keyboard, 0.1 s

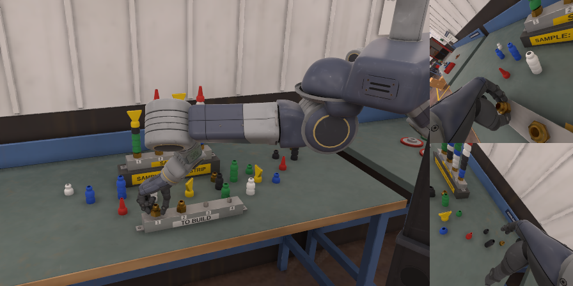R 400 449 1372, 0 100 0, -74 0 67, 96, tips 15 -12 123, 24 105 124, 6 106 125, -10 40 66, -21 39 60. L -166 645 975, -2 100 0, 96 2 -26, 25, tips 15 -22 125, 24 -61 126, 6 -63 126, -10 -40 66, -22 -39 59. Base. Camera 1555, 1 40 92, 100 -2 0

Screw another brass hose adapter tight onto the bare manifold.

L> e11 x19 thumb 0 -7 -2 index -1 3 -1 middle 0 3 -1 ring 0 0 -1 little 0 0 -1
